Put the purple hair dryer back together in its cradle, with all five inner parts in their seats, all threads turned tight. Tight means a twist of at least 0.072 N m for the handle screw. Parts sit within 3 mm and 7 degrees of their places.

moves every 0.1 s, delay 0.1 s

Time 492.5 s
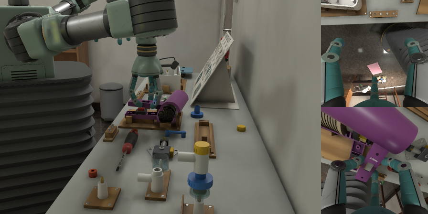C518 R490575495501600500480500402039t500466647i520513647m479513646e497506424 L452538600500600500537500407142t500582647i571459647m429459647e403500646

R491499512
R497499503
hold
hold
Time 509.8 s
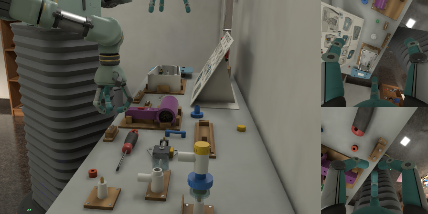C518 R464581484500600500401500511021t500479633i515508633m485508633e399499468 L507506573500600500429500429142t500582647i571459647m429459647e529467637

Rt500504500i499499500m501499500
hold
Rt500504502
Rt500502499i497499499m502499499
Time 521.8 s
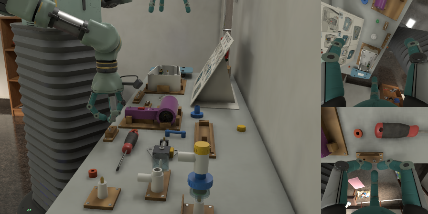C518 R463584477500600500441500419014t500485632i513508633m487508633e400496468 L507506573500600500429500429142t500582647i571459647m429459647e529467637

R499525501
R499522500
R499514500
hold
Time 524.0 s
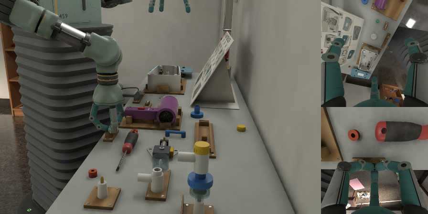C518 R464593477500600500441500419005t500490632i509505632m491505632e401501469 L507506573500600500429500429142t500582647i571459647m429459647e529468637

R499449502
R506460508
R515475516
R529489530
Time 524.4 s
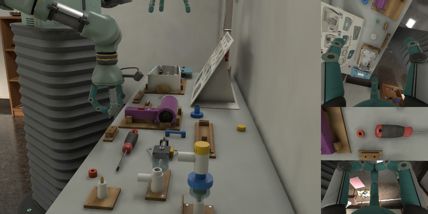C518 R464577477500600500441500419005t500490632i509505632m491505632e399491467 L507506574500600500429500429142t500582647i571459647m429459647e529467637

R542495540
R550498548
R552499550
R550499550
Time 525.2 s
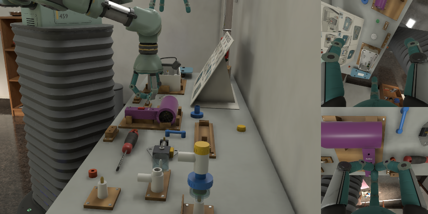C518 R493576505499600500441500419005t500490632i509505632m491505632e429494486 L507506574500600500429500429142t500582647i571459647m429459647e529467637

hold
R499501500
hold
hold
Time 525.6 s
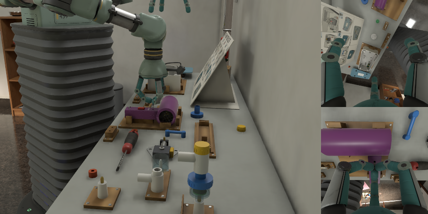C518 R495580507500600500441500419005t500490632i509505632m491505632e431497489 L507506573500600500429500429142t500582647i571459647m429459647e529467636

hold
hold
hold
hold
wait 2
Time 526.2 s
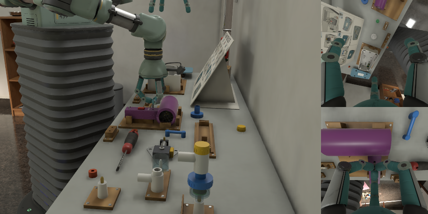C518 R496580507500600500441500419005t500490632i509505632m491505632e431497489 L507506574500600500429500429142t500582647i571459647m429459647e529467637

R498499500501500499500
R498501500502500498500
R498502499
R498502500
R499501500
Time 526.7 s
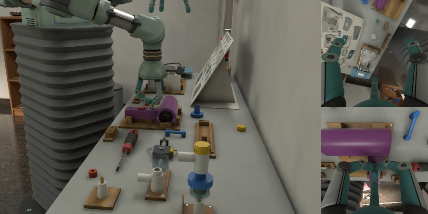C518 R495581507501600502441502419005t500490632i509505632m491505632e430498488 L507506574500600500429500429142t500582647i571459647m429459647e529467637

R499502500
Rt500503498m503498499
R498501500
hold
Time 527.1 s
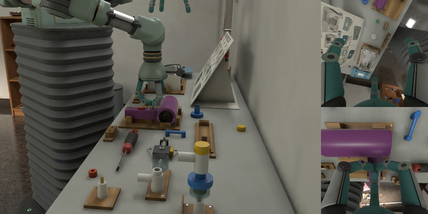C518 R496582507501600502441503419005t500490632i509505632m491505632e430498488 L507506574500600500429500429142t500582647i571459647m429459647e529467637

hold
hold
R498494500
R498491500i497498498m504498497
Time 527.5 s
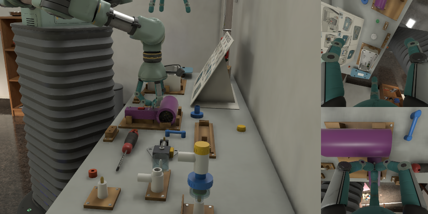C518 R496582507502600502441503419005t500490632i509505632m491505633e430499488 L507506574500600500429500429142t500582647i571459647m429459647e529467637

R499491500
hold
hold
hold
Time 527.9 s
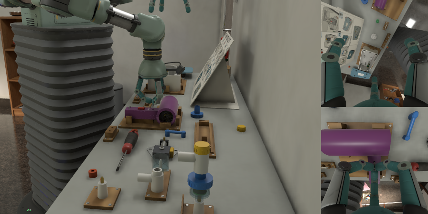C518 R496580507502600502441503419005t500490632i509505632m491505632e430497488 L507506574500600500429500429142t500582647i571459647m429459647e529467637

hold
hold
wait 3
R498500501500500501500
R497501501501500503500
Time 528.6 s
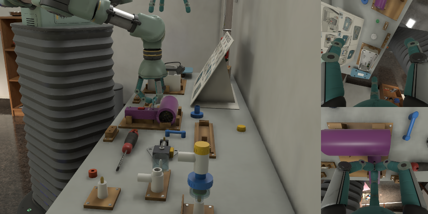C518 R496580507502600502441503419005t500490632i509505632m491505632e430497488 L507506574500600500429500429142t500582647i571459647m429459647e529467637

R497503501501500504500
hold
R498502501500500502500
R499502500
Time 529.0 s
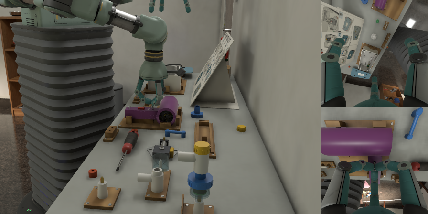C518 R495581507498600503441501419005t500490632i509505632m491505632e431498490 L507506574500600500429500429142t500582647i571459647m429459647e529467637

hold
hold
hold
hold
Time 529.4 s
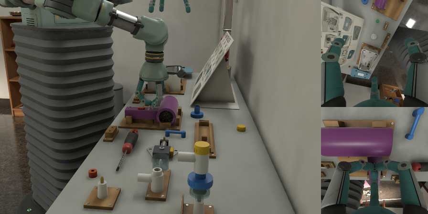C518 R495582507497600503441500419005t500490632i509505632m491505632e432499490 L507506574500600500429500429142t500582647i571459647m429459647e529467637

R498500500
R498502500
R498505500
R498506500
R499506500
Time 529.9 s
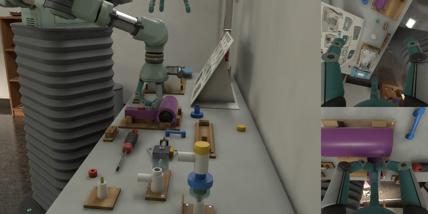C518 R495583507497600503441500419005t500490632i509505632m491505632e432499490 L507506574500600500429500429142t500582647i571459647m429459647e529467636

R499505501
R498504501
R498502501
hold
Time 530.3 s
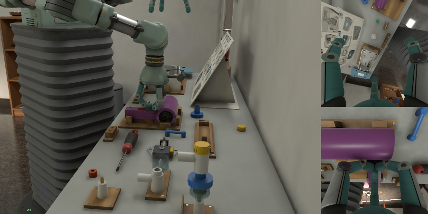C518 R495585507497600503441501419005t500490632i509505632m491505632e432501491 L507506574500600500429500429142t500582647i571459647m429459647e529467636

hold
hold
Rt500501499i498499499m502499498
Rt500501500i499500500m501500500
Rt500499500i501501500m499501500
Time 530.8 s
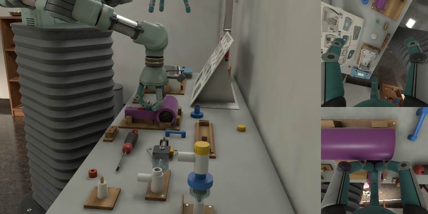C518 R495586507497600503441500419005t500490632i509505632m491505632e432501491 L507506574500600500429500429142t500582647i571459647m429459647e529467636

Rt500497500i502501500m498501500
Rt500496500i503502500m497502500
hold
Ri502501500
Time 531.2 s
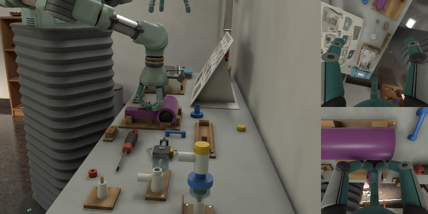C518 R495586507497600503441500419010t500487632i511506632m489506632e432501491 L507506574500600500429500429142t500582647i571459647m429459647e529467636

Rm499500500
Ri502500500
R498498500
R498497500
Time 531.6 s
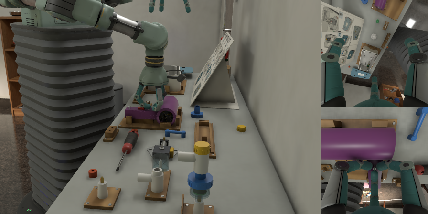C518 R495586507497600503441500419013t500485633i512507632m487507633e432501491 L507506574500600500429500429142t500582647i571459647m429459647e529467636

R498495500
R498493500
R498493500i499500500
R498494500
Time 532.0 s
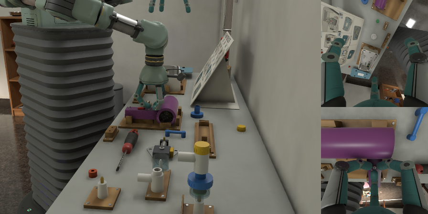C518 R495584507497600503441500419014t500485633i514507632m487507633e432500491 L507506574500600500429500429142t500582647i571459647m429459647e529467636

hold
Rm500501500
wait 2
R499483500 L507501508500490500500t500493500i494503500m506503500
R496469500 L517504517500479500500t500488500i489506500m511506500
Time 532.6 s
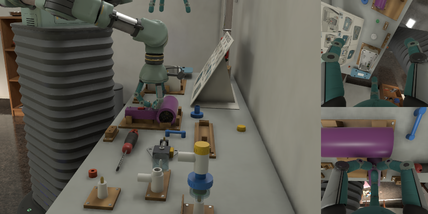C518 R495583507497600503441500419013t500485633i513507632m487508633e432500490 L507506574500600500429500429142t500582647i571459647m429459647e529467637

R484464495 L529507528500467500500t500489500i490506500m510506500
R467470490 L536509535500461500500t500491500i491506500m509506500
R448479481499500499500 L539509538500457500500t500494500i491506500m509506500
R435484475 L539510538500455499500t500495500i490506500m510506500
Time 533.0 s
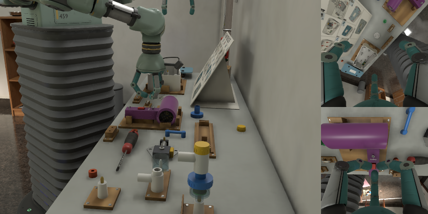C518 R491574505497600503441500419014t500485633i513507632m487508633e428492486 L515508581499600500455499411122t500569647i560466647m440466647e529471647

R427488472 L539509537501454499500t500495500i490505500m510505500
R426488472 L540510537501455499500t500493500i490505500m510505500
R425488473500500500500 L540510538501455500500t500492500i490505500m510505500
R426488473499500500500 L541510539500455500500t500492500i490506500m510506500
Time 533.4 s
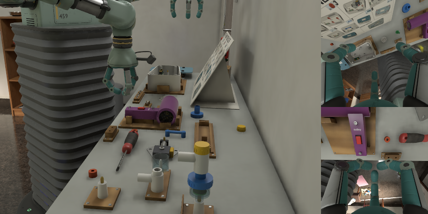C518 R469569496499600502441501419014t500485633i513507632m487508633e408486471 L529512594500600500507500400099t500562647i548472647m452472647e526476660

R426488473 L539509540500454499500t500492500i490506500m510506500
R426489473499500500500 L538508541500455499500t500492500i495503500m505503500
R425489473 L536506542501455499500t500491500i496503500m504503500
R426489473500500499500 L535506543501454500500t500490500i497502500m503502500
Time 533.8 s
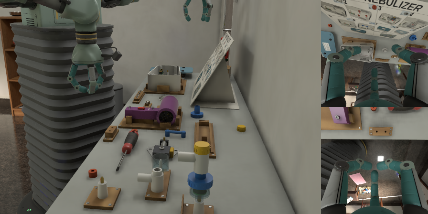C518 R444566487499600501441500419014t500485633i513507632m487508633e383482463 L543516608499600499557500418076t500552647i537478647m463478647e522481671

R435490477 L534505544501454499500t500500499
R447492481 L532504545500454499500t500494499i489506498m511506498
R467494489499500500500 L531503547500454499500t500496500i499501500m501501500
L529502548500454500500
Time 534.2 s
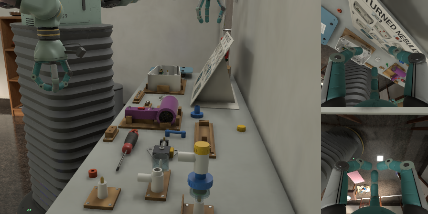C518 R422562478501600501441501419014t500485633i513507632m487508633e357480462 L555518622500600500591500459065t500546646i533481647m467481647e519484678

L528501550501454500500t500498500i501499500m499499500
R499499500500500501500 L526500550501455500500t500498500i502499500m498499500
L525499551501455499500i501499500m499499500
L523498551500455499500
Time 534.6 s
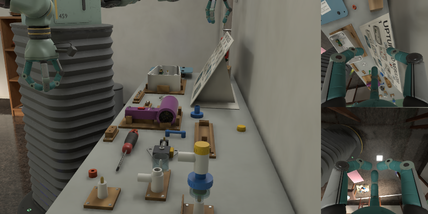C518 R418562477501600500441500419014t500485633i513507632m487508633e353480462 L565519639499600500599501513060t500540647i532482647m468482647e516486682

L523498551500454499500
L523498552500454500500
L523498552501454500500
L523498550501456500500
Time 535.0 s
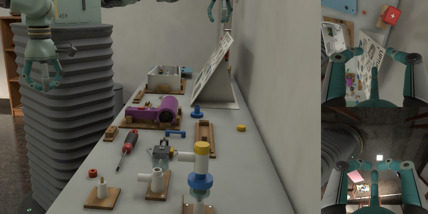C518 R418562477500600500441500419014t500485633i513507632m487508633e353480462 L574519657500600499578501562061t500539647i533481647m467481647e514487684

L520498545501459499500e507490490
L517498539501465499500e505489490
L510499526501477499500e503490493
L505502514501488499500
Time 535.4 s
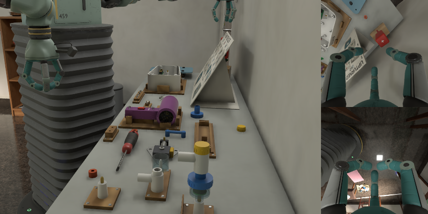C518 R418562477500600500441500419014t500485633i513507632m487508633e353480462 L582519673500600500540501592062t500539647i533481647m467481647e516484682

L501515505
R499499500 L499528501
L498537500500500500500
L498536501
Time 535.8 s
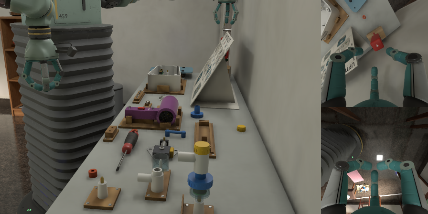C518 R418562477500600500441500419014t500485633i513507632m487508633e353480462 L583524676500600501530499596062t500539647i533481647m467481647e516485682

L498524500
L498511500
hold
hold
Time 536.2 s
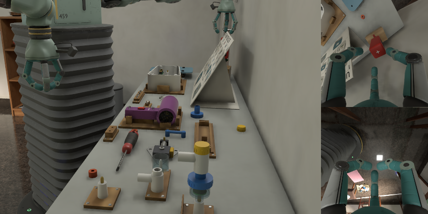C518 R418562477500600500441500419014t500485633i513507632m487508633e353480462 L583534677500600500529500596062t500539647i533481647m467481647e514488684

hold
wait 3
L497497500
L497496500
hold
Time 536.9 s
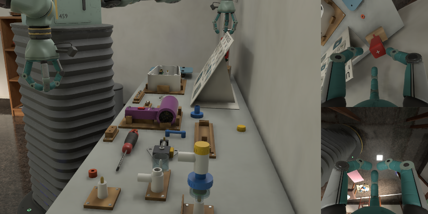C518 R418562477500600500441500419014t500485633i513507632m487508633e353480462 L583534676500600500529500596062t500539647i533481647m467481647e514488684

hold
L498498500
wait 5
L502511504t500499500i499500500m501500500
L505525507
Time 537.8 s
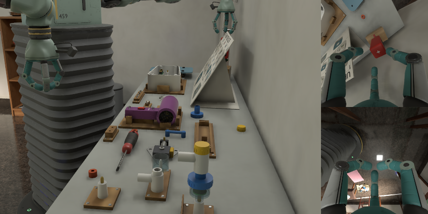C518 R418562477500600500441500419014t500485633i513507632m487508633e353480462 L583534676500600500530500596062t500539647i533481647m467481647e514488685

L505542507500499500500
L503551504
L500550502
L498541501
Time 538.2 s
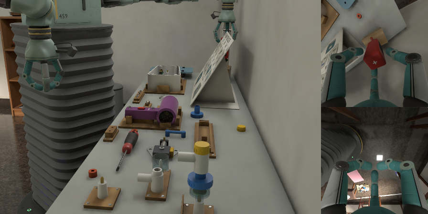C518 R418562477500600500441500419014t500485633i513507632m487508633e353480462 L585548678499600500529500596060t500538647i533481647m467481647e515490684

L498524500
L498511500
hold
hold
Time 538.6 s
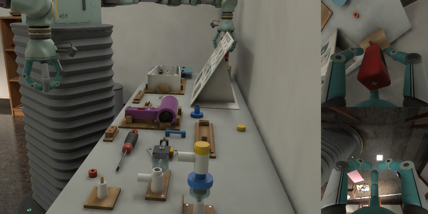C518 R418562477500600500441500419014t500485633i513507632m487508633e353480462 L585557679500600500529500596060t500538647i533481647m467481647e514492684

hold
Lt500496500i496503500m504502500
Lt500488500i490506500m510506500
Lt500488500i490506500m510506500
Lt500494499i492505498m508505498
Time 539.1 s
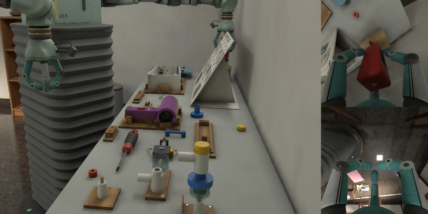C518 R418562477500600500441500419014t500485633i513507632m487508633e353480462 L585557679500600500529500596048t500531647i528484647m472484647e514492684

Lt500490495i483509492m517509492
Lt500486493i478512489m522512489
Lt500484493i477511489m523512489
Lt500482492i473513486m527513486
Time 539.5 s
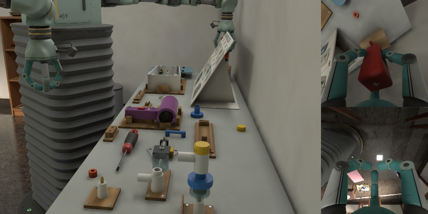C518 R418562477500600500441500419014t500485633i513507632m487508633e353480462 L585558679500600500529500596042t500528645i526487646m474486646e514492684

Lt500481491i472514485m528514485
Lt500481492
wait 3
L498496500
L498495499
hold
hold
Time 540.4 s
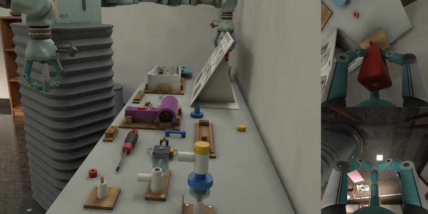C518 R418562477500600500441500419014t500485633i513507632m487508633e353480462 L585557679500600500529500596041t500527645i526487646m474486646e514492684

hold
Lt500482492i471513485m528513485
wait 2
L498481500
L498463500
L498446500
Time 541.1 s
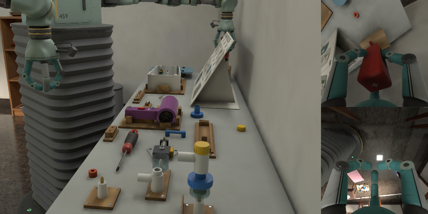C518 R418562477500600500441500419014t500485633i513507632m487508633e353480462 L585556678500600500529500596041t500527645i526486646m474486646e514492684

L498439500
L498450500
L496465499500501500500
L484481499500505500500
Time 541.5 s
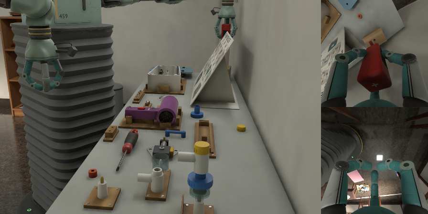C518 R418562477500600500441500419014t500485633i513507632m487508633e353480462 L585539679500600500529500596041t500527645i526486646m474486646e515489684

L469489499500510500500
L450491499500516500500i471513485m529512485
L436491498500520500500
L429490492500524500500
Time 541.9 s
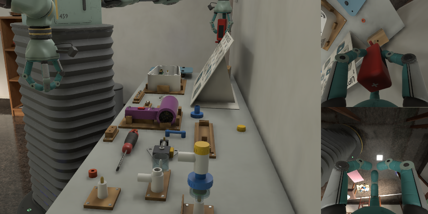C518 R418562477500600500441500419014t500485633i513507632m487508633e353480462 L577534678500600500538500593041t500527645i526486646m474486646e509491691

L428490484500525500500e459503536
L433490472500527501500e466494527
Re503499500 L439491461500527501500e475487518
L448493449500526501500
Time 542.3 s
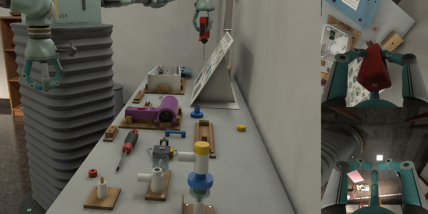C518 R418562477500600500441500419014t500485633i513507632m487508633e353480462 L554532674501600500562499578041t500527645i526486646m474486646e493494704

L456496441500525501500
L463497435500524501500
L467497432500523501500t500483493i470512485
L469497430499522501500
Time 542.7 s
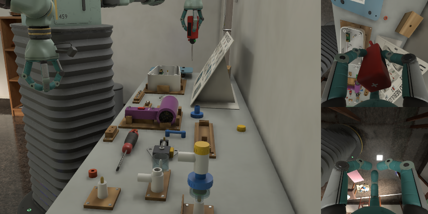C518 R418562477500600500441500419014t500485633i513507632m487508633e353479462 L538530655501600501583499556041t500527645i526486646m474486646e493491705

L470497430499522501500
L470497430499522500500
L470497430499522500500
L469498430500522500500e544493446
